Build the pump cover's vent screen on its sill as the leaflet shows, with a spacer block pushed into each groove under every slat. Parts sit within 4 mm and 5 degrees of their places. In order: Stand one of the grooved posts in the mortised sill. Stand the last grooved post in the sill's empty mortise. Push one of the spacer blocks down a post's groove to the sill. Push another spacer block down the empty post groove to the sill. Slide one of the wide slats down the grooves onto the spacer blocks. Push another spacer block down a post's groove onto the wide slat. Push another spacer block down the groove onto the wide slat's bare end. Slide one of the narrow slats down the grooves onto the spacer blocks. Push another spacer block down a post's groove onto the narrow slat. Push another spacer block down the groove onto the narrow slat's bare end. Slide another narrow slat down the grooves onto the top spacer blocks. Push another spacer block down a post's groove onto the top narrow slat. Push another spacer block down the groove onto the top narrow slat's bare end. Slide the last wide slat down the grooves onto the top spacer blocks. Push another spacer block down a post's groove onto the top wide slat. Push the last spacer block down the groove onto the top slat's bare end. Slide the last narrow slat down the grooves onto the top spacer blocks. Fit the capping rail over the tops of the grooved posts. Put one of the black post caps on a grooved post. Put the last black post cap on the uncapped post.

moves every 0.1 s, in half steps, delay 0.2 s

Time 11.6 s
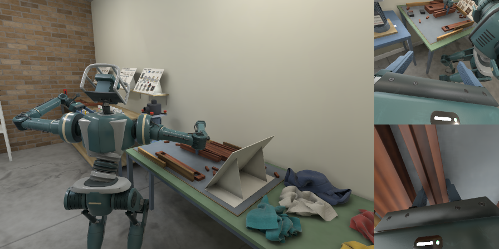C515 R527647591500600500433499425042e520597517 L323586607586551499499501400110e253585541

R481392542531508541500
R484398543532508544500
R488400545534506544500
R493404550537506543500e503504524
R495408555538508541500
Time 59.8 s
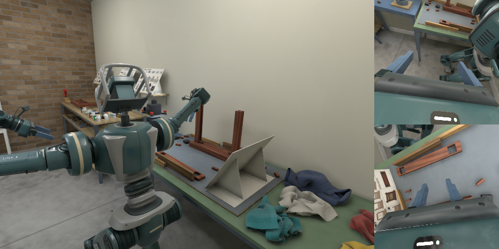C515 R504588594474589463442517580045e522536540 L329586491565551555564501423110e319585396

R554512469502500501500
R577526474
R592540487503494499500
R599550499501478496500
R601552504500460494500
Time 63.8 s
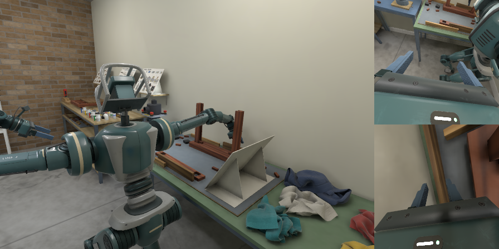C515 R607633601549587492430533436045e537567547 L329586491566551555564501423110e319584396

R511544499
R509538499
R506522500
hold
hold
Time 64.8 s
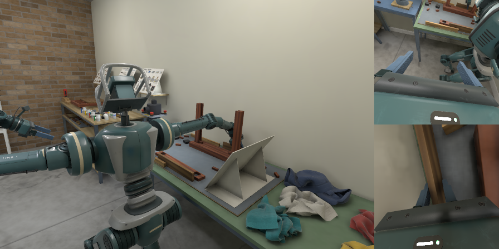C515 R610645600549587491430533436026e537576550 L329586491565551555564501423110e319584396

hold
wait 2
R500478500
R497454503
R485432508
R469424518
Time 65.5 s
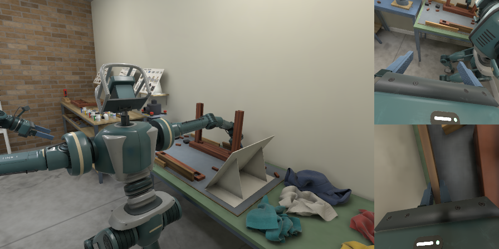C515 R610644600549587491430532436016e537575550 L329586491565552555564501423110e319584396

R463422524
R461428524
R469444518
R480460511
R490480505
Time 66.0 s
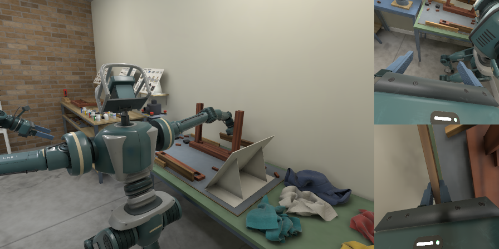C515 R602625605549587491430533436016e536564548 L329586491565552555564501423110e319584396

hold
hold
R500498500
R500492500 L500494500
R500480500e501486496 L500482500e500484500
R500468500e503470497 L500470500e500468500
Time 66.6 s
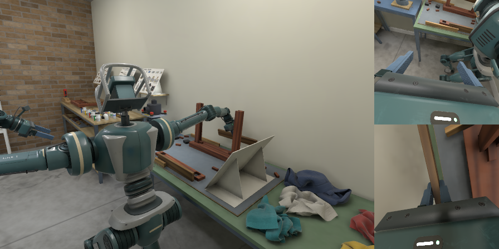C515 R600619607549587492430533436016e535562548 L329586491565551555564501423110e319584396

R500458500e501456498 L498460499e501456498
R498450499e498452499 L498452499e500452500
R500444500e498452499 L500446500e499456504
R500444500e498454499 L500448500e499458504
R500456500e501458498 L500460500e500458500
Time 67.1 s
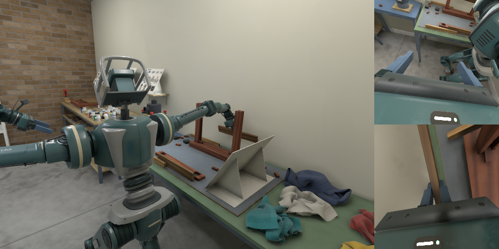C515 R600612607549587492430533436016e535554548 L329578491565551555564501423110e319576396

R500458500e501456498 L501458498e501458498
R500456500e500454500 L501456498e501456498
R498452499e500452500 L498456499e500454500
R498452499e501454498 L498454499e500454500
R500450500e500454500 L500454500e500454500
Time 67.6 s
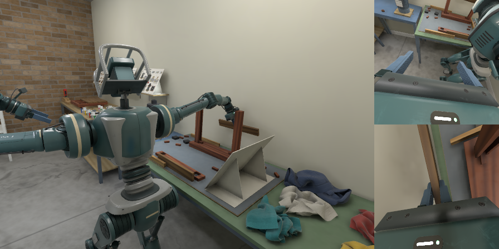C515 R600597607549587492430533436016e535541548 L329564491565552555564501423110e319564397

R500454500e500454500 L500456500e500454500
R500454500e500454500 L500456500e500454500
R500454500e500454500 L500456500e500454500
R500458500e500456500 L500462500e501456498
R498468499e500460500 L498470499e503458497
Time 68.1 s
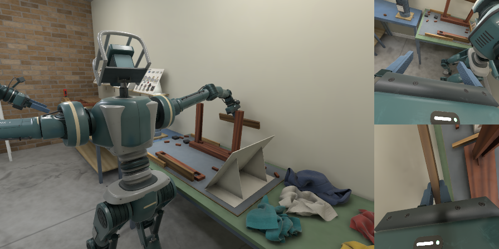C515 R600585607549587492430533436016e535529547 L329551491565552555564501423110e319551397

R498480499e501474498 L498482499e501474496
R500490500501500498500 L500492500
hold
hold
hold
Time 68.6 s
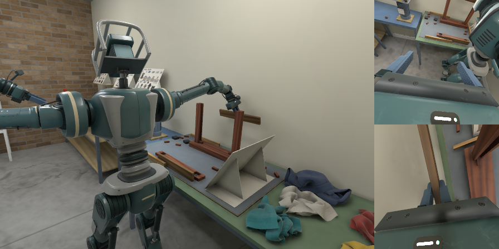C515 R600578607549587492431533436016e535521547 L329545491565551555564501423110e319543396

hold
R488472513
R477446526501498498500
R467426534500498500500
R462416536499498502500
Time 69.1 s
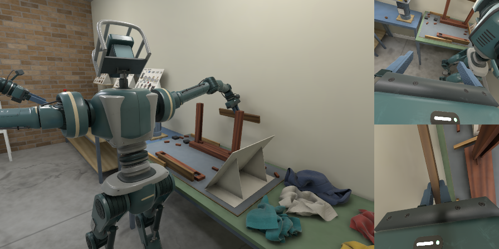C515 R598575609550586492431534436016e535520548 L330544491565552555564501423110e319543396

R457410537496498505500
R456412534494498506500
R454420526493498508500
R452426519493498508500
R444432499491498508500
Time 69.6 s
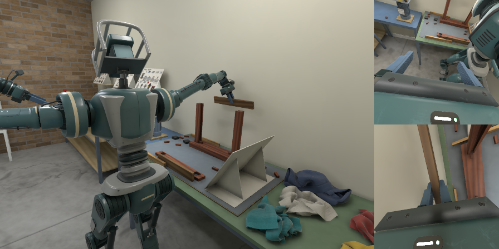C515 R587552619546588490431529434016e527516558 L329545491565552555564501423110e319543396

R432444475491500510500
R431454445490500512500e526450431
R436468422490500513500e537454409
R448482406488502513500e533458401
R456490398488502513500e526466403
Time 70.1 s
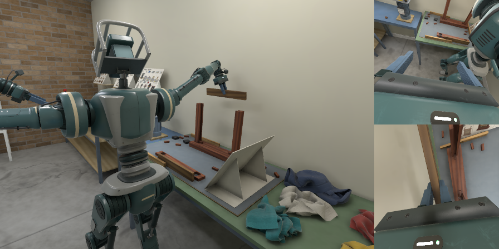C515 R570537613538591483429517431016e522508557 L329545491565551555564501423110e319543396

R457502403490502513500
R454514412490504512500
R459522431491504508500
R466524454494502505500
R479518474
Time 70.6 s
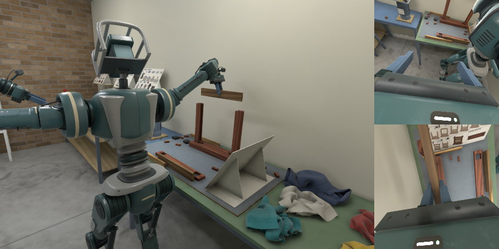C515 R558538588529592473427503432016e529500532 L329544491565551555564501423110e319543396

R491508489
hold
hold
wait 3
R503504518509500492500
R506508533517500484500
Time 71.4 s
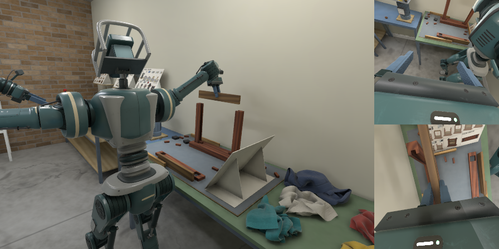C515 R554541583527592472427501432016e531500525 L329544491565551555564501423110e319543396

R508512549526500477500
R508514555532500472500
R510516555532500470500e509510499
R509518551529500473500e518526503
R505528537521500481500e517526505
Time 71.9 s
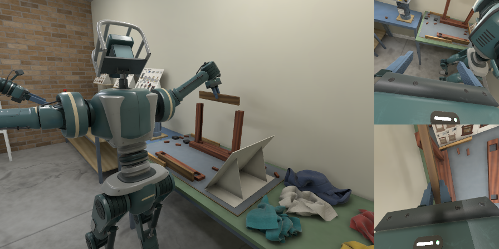C515 R556544593542590488429524434016e531500525 L329544491565551555564501423110e319543396

R502536520511500491500
R500532506
R501524498
R502514494
R507506492499500497500
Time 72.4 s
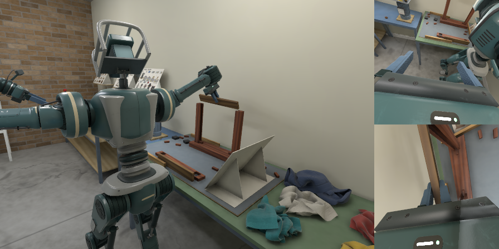C515 R558552601555584502434545440016e534505526 L329544491565551555564501423110e319543396

R504504493497500497500
R499506497495500496500
R494506498492500500500
R490502497489500507500
R494500498485500516500
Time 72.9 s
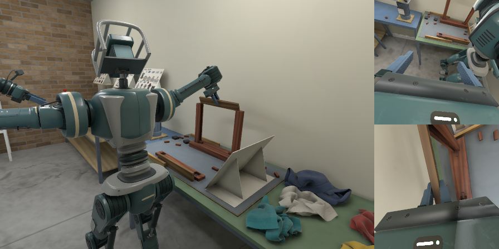C515 R559555600556583500435544439016e534505526 L329544491565551555564501423110e319543396

R499502504478502523500
R504504508475500526500e493508548
R506508508475500528500
R506514506477500526500
R506520506481500521500e491518550
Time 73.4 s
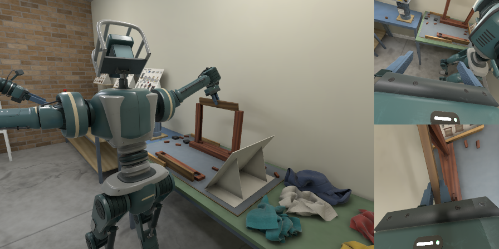C515 R558556601542589485429522433016e533507534 L329544491565551555564501423110e319543396

R505512504488500511500e490506532
R502502501495500503500
hold
hold
R500528500
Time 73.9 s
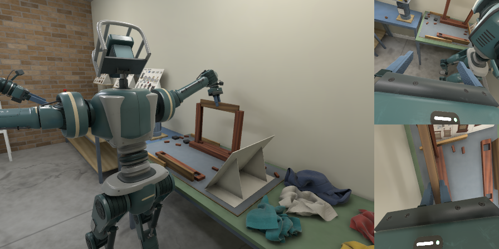C515 R559559602527592472427501432016e532510543 L329544491565551555564501423110e319543396

R500558500
R500576500
R498580499
R498584499
R498584499
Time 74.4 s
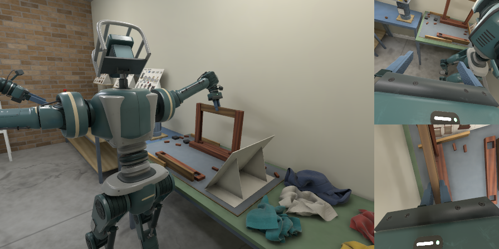C515 R560570602528592472427501432016e533513544 L329544491565551555564501423110e319543396

R500584500
R498586499
R498584499
R498584499
R500584500e501536523
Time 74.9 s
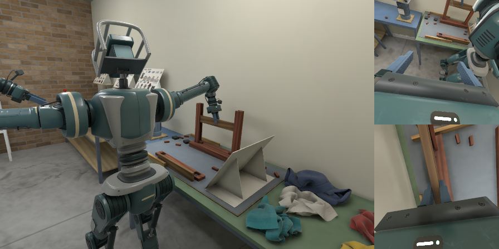C515 R560593602527592472427501432016e535520547 L329544491565551555564501423110e319543396

R500584500e501540523
R500584500
R498580499
R498566499
R498554499
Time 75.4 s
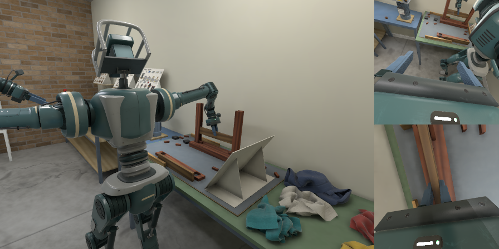C515 R560617602527592472427501432016e534529553 L329544491565551555564501423110e319543396

R501538498
R501526498
R500512500
hold
hold
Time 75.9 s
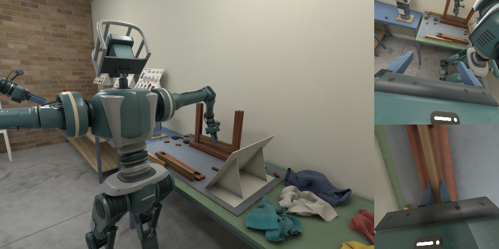C515 R560631602527592472427501432016e532535559 L329544491565551555564501423110e319543396

hold
R498500499500500500518
hold
hold
hold
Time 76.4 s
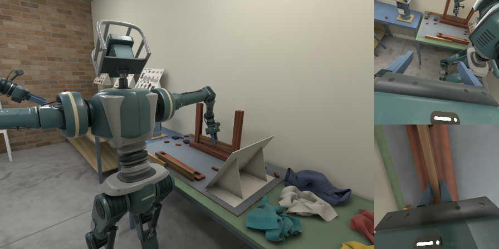C515 R560632601527592472427501432023e532535559 L329545491565551555564501423110e319543396

R500496500
R497476503
R494454505
R501442490
R504444468498500499500
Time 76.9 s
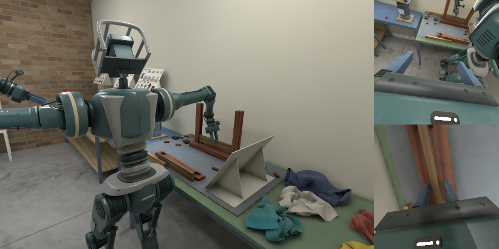C515 R559628602527592472427501432034e533534558 L329544491565551555564501423110e319543396

R494460437496498499500e516452448
R481478412497498497500
R470490401495498496500
R462492400495498496500
R457492403495500496500e498452453
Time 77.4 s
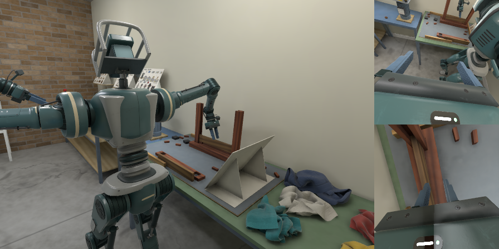C515 R557617587530591471428502431034e536522547 L329545491565551555564501423110e319543396

R459490401495500496500e495458455
R466488399493500496500e491458455
R473492399493500496500e490460459
R480510404495500496500
R488534412495502496500
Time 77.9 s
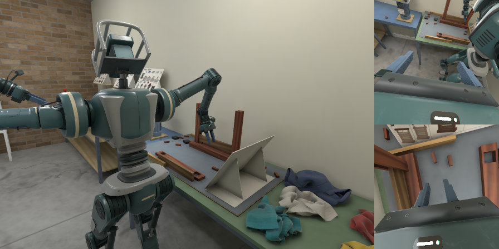C515 R547615560534588467429501430034e535509534 L329545491565551555564501423110e319543396

R495564436
R502586461496502499500e517554547
R512590476e517566552
R516582482e510560549
R515564486e505548539
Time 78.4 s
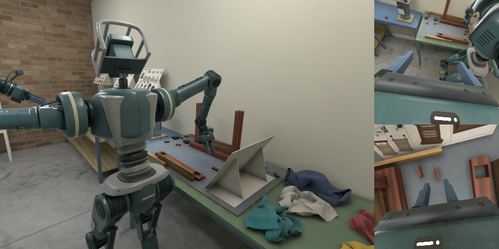C515 R545630543536586464428501430034e535511536 L329545491565551555564501423110e319543396

R509544490e502534526
R506522494
hold
hold
hold
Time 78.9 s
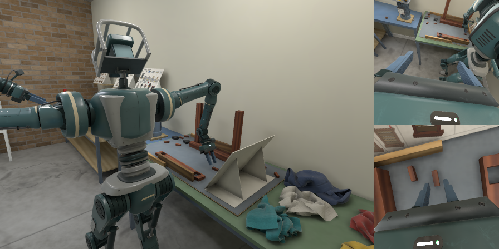C515 R548642540536586464428501430034e537522545 L329544491565551555564501423110e319543396

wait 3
R505518497
R510534495
R511536493500502500500
R509530492
R504518495
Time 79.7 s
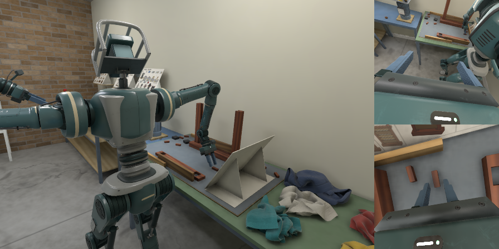C515 R549646539536586464428501430034e537525548 L329545491565551555564501423110e319543396

hold
hold
R500498500500500500466
hold
R500500500
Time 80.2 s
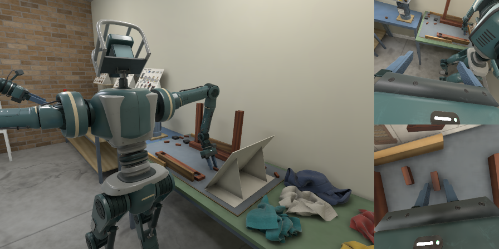C515 R550650538535586464428501431034e536529550 L329544491565551555564501423110e319543396

hold
hold
hold
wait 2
R499476502
R501452509
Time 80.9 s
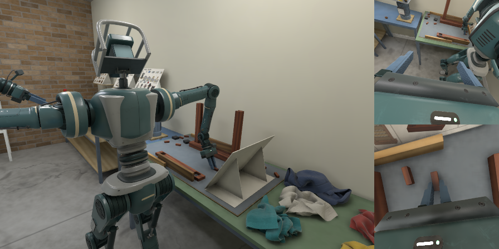C515 R550650538536586464428501431015e536529550 L329545491565551555564501423110e319543396

R503444532e502458465
R504448560e503474471
R511446579498500499500
R518442583
R523440581
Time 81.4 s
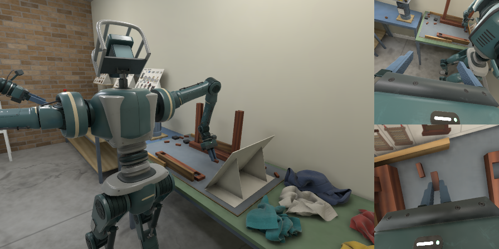C515 R551638547536586463428501431015e537521544 L329545491565551555564501423110e319543396

R531440577
R536438572
R542436567e501494490
R548434561e502500492
R554436556e502504501
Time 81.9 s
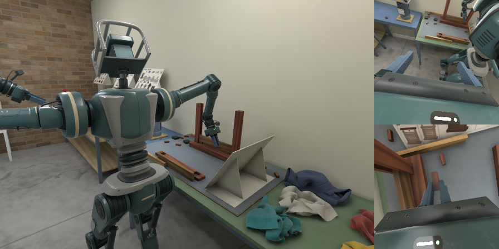C515 R559621568535586463427500431015e536517541 L329544491565551555564501423110e319543396

R559440552
R557448547 L500500500
R546462535
R533474523501500498500
R517486512
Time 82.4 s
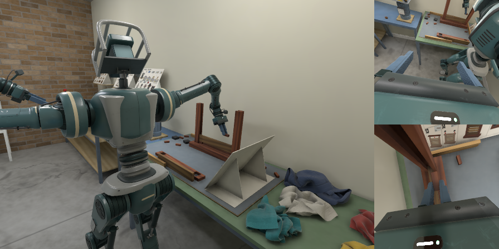C515 R573605582535586463427500432015e536518541 L329544491565551555564501423110e319543396

hold
hold
hold
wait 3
R505520497500510500500
R513540493500520500500
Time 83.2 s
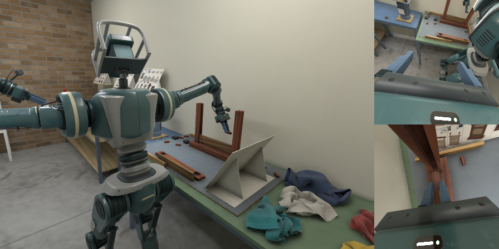C515 R576602584536586463427501432015e536518543 L329544491565551555564501423110e319543396

R515552492498524499500
R515552492499524497500
R513548493499522497500
R511542491498520499500
R514532490500512500500
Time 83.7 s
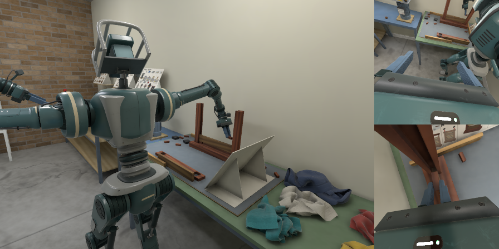C515 R579612582529585457417500445015e536526549 L329544491565551555564501423110e319543396

R514520488
R511510493
R509504499
R506502502500496500500
R504502501500490500500
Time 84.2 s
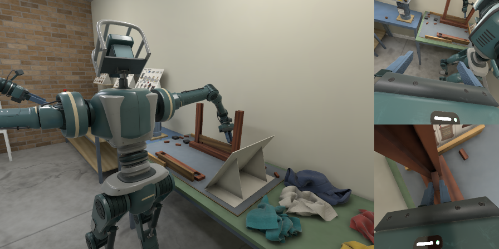C515 R582620580525585454412501453015e535531553 L329544491565551555564501423110e319543396

R504502495500480500500e507490483
R501502490501470498500
R500504485500468500500
R501504484500476500500
R501504490500486500500
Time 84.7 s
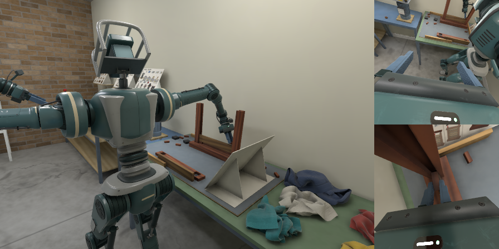C515 R583620579532585458419501441015e536529550 L329545491565551555564501423110e319543396

hold
R500500500
hold
hold
R500504500
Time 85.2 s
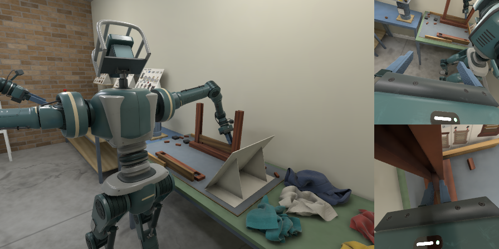C515 R583621577537585462427501431015e537526547 L329544491565551555564501423110e319543396

R500506500500500500515
hold
R500502500
hold
R497498501
R490478512
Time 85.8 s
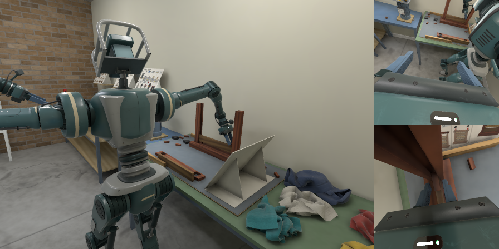C515 R583622577537585462427501431030e537527548 L329544491565551555564501423110e319543396

R478456516
R458444501500498500500
R439452481499494502500
R433492458499490502500e500458460
R437534439499488502504e502476467
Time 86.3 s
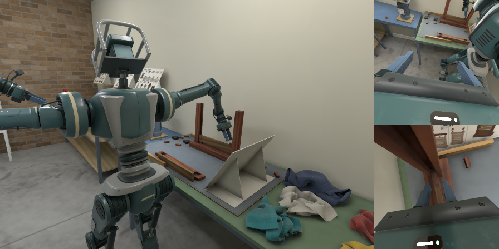C515 R578614579537585462428501431030e536521545 L329544491565551555564501423110e319543396

R449550421501488503500
R463546409501490503500
R476554409
R487568421e507516504
R501578442500502500500e511536520
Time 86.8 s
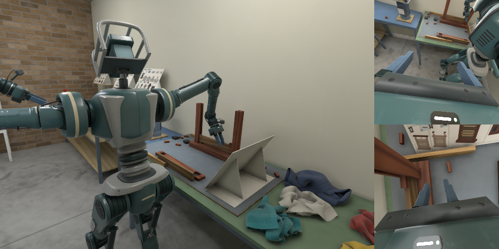C515 R564620561540585467435501424034e536513536 L329544491565551555564501423110e319543396

R510580461e509546532
R513566477
R510546487
R506524494
hold
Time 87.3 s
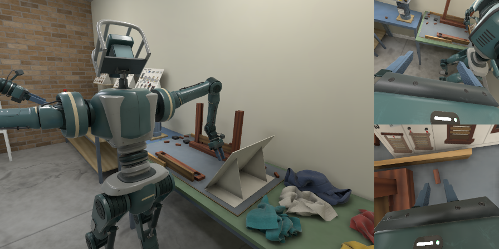C515 R564639547540586467435501424034e538522542 L329544491565551555564501423110e319543396

hold
hold
hold
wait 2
R506516495
R509532492
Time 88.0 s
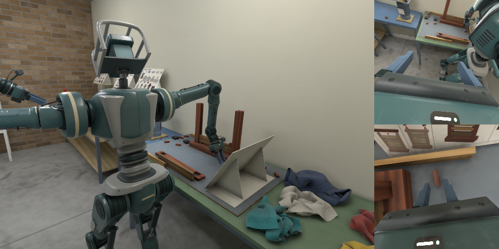C515 R565642546540586467435501424034e538524544 L329544491565551555564501423110e319543396

R511536493
R508530494
R506518495
hold
hold
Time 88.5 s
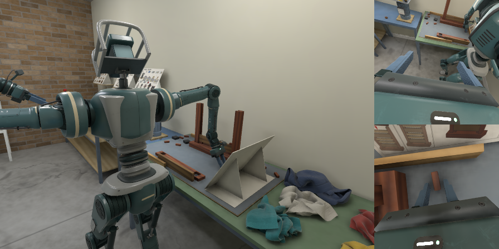C515 R567650544540586467435500424034e537529549 L329544491565551555564501423110e319543396

R498498499500500500466
hold
R500500500
hold
hold
hold
